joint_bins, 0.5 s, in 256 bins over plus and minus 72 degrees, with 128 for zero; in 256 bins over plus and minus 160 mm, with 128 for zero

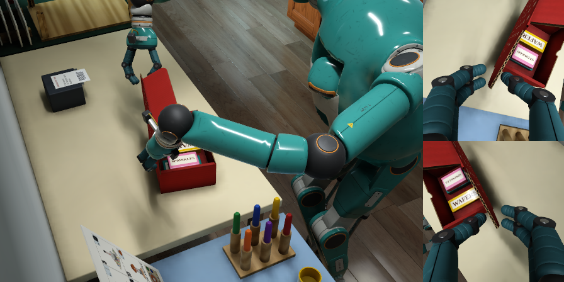R joints 88 58 -60 71 -73 72 -125, 627 -171 189, 15 50 -85, 90 -42 -9, 22, tips 0 -20 146, 12 19 147, -12 19 147. L joints 86 53 -53 67 -79 77 -125, 632 161 185, 13 -49 -86, -91 -40 9, 22, tips 0 20 146, 12 -19 146, -12 -19 147. Torso joints 451. Base. Camera 718 1046 1039, -18 -72 -67, -97 24 1

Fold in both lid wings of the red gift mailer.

128 128 128 128 128 128 128 10 128 134 128 128 122 128 128 122 128 128 128 128 128 128 128 128 10 128 122 128 128 134 128 128 134 128 128 128 128 128
